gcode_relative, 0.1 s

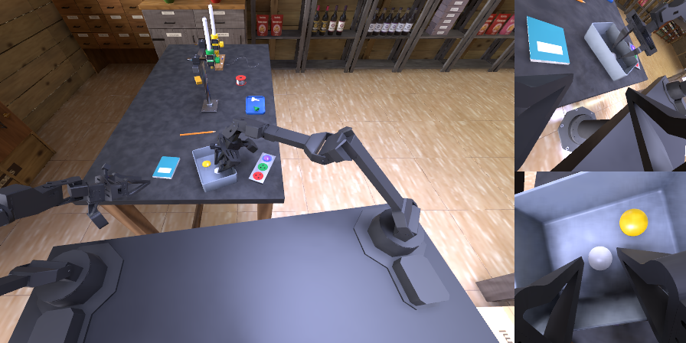R 398 66 32, -11 46 -88, 97 26 2, 42. L 293 297 120, 46 -72 -52, -60 -69 41, 66. Camera -132 -10 650, 62 -8 -78, -14 -99 0

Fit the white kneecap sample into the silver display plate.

T1 G91 G1 X0.0 Y0.3 Z-2.2 A-0.1 B0.0 C0.0 S42.0
